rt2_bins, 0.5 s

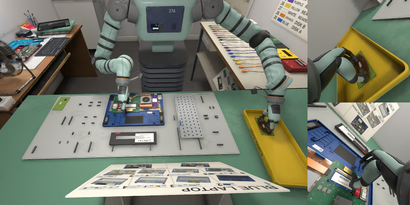R 461 -197 43, 3 0 -100, 99 -14 3, 25, tips 13 13 91, 14 65 92, 5 36 62. L 551 445 4, 3 0 -100, -99 10 -3, 14, tips 14 -22 90, 14 -59 91, 6 -37 62. Base. Camera 928 -59 581, -68 -1 -73, 1 100 -1

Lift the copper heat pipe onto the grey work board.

0 93 128 128 128 128 128 175 128 128 128 128 128 128 128 128 128 128 128 167 128 128 128 215 128 130 129 129 127 129 128 129 129 128 128 128
